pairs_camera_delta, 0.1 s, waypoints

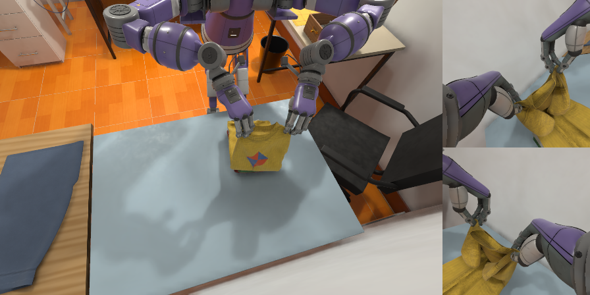R 72 -54 625, 20 68 71, 40 60 -69, 2, tips 15 41 123, 21 58 125, 5 57 125, -13 53 121. L 208 -60 646, -19 72 67, 13 -65 75, 0, tips 16 -42 123, 21 -57 125, 4 -56 124, -13 -52 122. Base. Camera 758, 4 -48 -88

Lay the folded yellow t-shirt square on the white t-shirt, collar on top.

R: position x=-4 y=-15 z=+23 rotation rx=+1.6 ry=-0.4 rz=+0.2 grip=-2 thumb thumb_x=+0 thumb_y=+6 thumb_z=-2 index index_x=+0 index_y=-6 index_z=-2 middle middle_x=+0 middle_y=-3 middle_z=-1 ring ring_x=+0 ring_y=+2 ring_z=+0 | L: position x=-4 y=-14 z=+22 rotation rx=+2.2 ry=+0.3 rz=+0.3 grip=+1 thumb thumb_x=+0 thumb_y=-6 thumb_z=-2 index index_x=+0 index_y=+5 index_z=-2 middle middle_x=+0 middle_y=+2 middle_z=-1 ring ring_x=+0 ring_y=+0 ring_z=+0 | base forward=+0 left=+0 turn_left=+0.0
